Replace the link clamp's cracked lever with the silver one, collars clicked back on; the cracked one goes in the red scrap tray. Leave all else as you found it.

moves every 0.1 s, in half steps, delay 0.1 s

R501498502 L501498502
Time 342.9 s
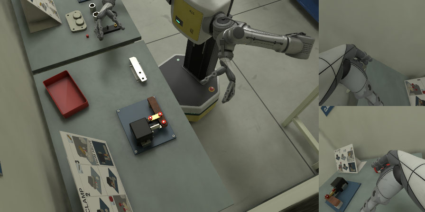C561 R452762503549547427418497443104t509490633i525612635m507613635r489613631e425776629 L569751411434545440428485568103t509510633i525388635m506387635r489387631e667735461

R501496502 L501494502
R501486502e499488498 L501486502e497486497
R501472502e500476500 L503472501e499472498
R501460504e500462500 L503460503e499458498
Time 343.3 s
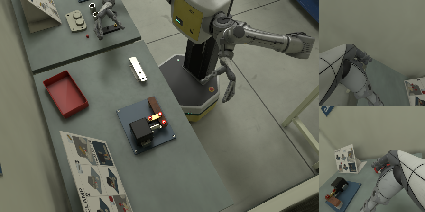C561 R452760503549547427418497443104t509490633i525612635m507613635r489613631e425775629 L568749411434545440428485568103t509510633i525388635m506387635r489387631e667734461

R503452503e499454498 L501450504e497454497
R503442501e498450494 L501442504e494456496
R501448502e499456496 L501448502e496458495
R501452502e499458498 L501452502e497456497
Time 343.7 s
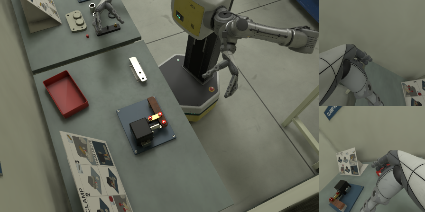C561 R452748503549547427418497443104t509490633i525612635m507613635r489613631e425764629 L569737411434545440428485567103t509510633i525388635m506387635r489387631e667723461

R501454502e499458498 L501454502e497456497
R501456502e500460500 L501458502e497458497
R501458502e500460500 L501458502e497458497
R501460502e500462500 L501460502e499458498
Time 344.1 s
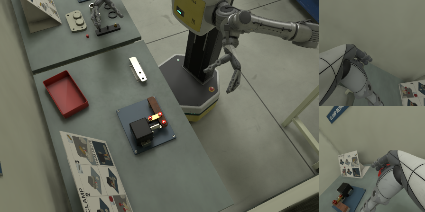C561 R452740503549547427418497443104t509490633i525612635m507613635r489613631e425757629 L569730411434545440428485567103t509510633i525388635m506387635r489387631e667717461

R501458504e499462498 L501458504e499458498
R503458503e499462498 L501458504e499460496
R503456501e499460498 L503456503e497460497
R501456502e499460498 L503456501e497458497
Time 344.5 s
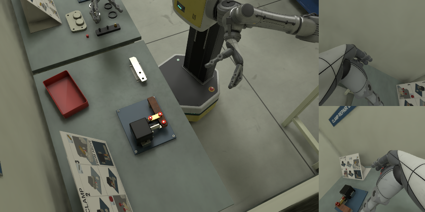C561 R452732503549547427418497443104t509490633i525612635m507613635r489613631e425749629 L569721411434545440428485568103t509510633i525388635m506387635r489387631e667708461

R501458502e500460500 L501456502e497456497
R501460504e500460500 L501458502e497458497
R501462504e500464500 L501462502e497460497
R501472502e501470502 L501472504e499460498
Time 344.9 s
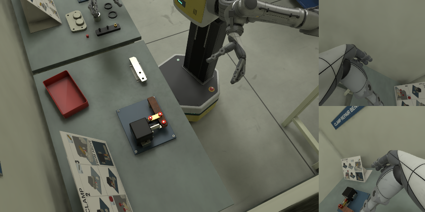C561 R452722503549547427418497443104t509490633i525612635m507613635r489613631e425738629 L569711411434545440428485568103t509510633i525388635m506387635r489387631e667697461

R503484501 L501484504e499474498
hold
hold
hold
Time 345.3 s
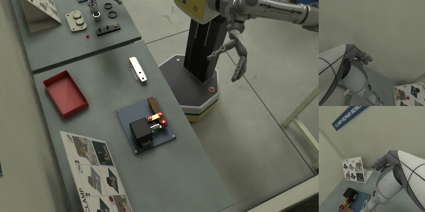C561 R452721503549547427418497443104t509490633i525612635m507613635r489613631e426735630 L569710411434545440428485568103t509510633i525388635m506387635r489387631e667694461

hold
hold
B501504499
B503512498
B506524496
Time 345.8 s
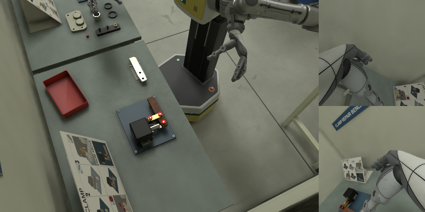C561 R452721503549547427418497443104t509490633i525612635m507613635r489613631e426735629 L569710411434545440428485568103t509510633i525388635m506387635r489387631e667694461

B508536494
B511546493
B513554492
B515560490
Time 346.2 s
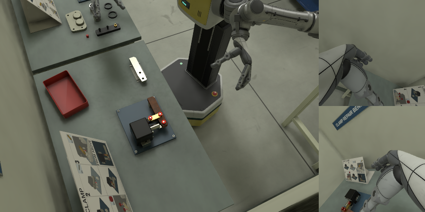C561 R458721492548547426417497444104t509490633i525612635m507613635r489613631e433735619 L572710399433545441429485569103t509510633i525388635m506387635r489387631e672694447

B516565489
B516566489
B516567489
R503498501 B515564490
